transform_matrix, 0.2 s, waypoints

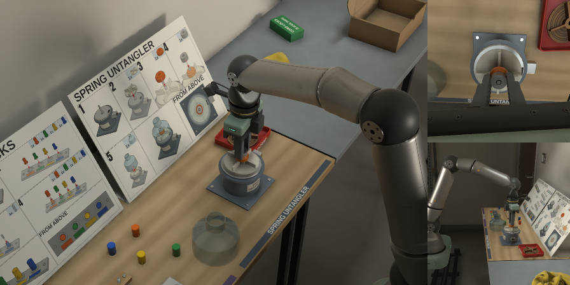R 516 -73 121, 0 0 -100, 13 -99 0, 23. Camera -45 836 1125, 42 -60 -68, -82 -58 0
matrix: 0.991 0.131 0.001 0.516 0.131 -0.991 -0.001 -0.073 0.001 0.001 -1.000 0.121; gripper: 0.023

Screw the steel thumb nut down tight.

matrix: 0.992 0.122 0.000 0.515 0.122 -0.992 -0.002 -0.073 0.000 0.002 -1.000 0.121; gripper: 0.042
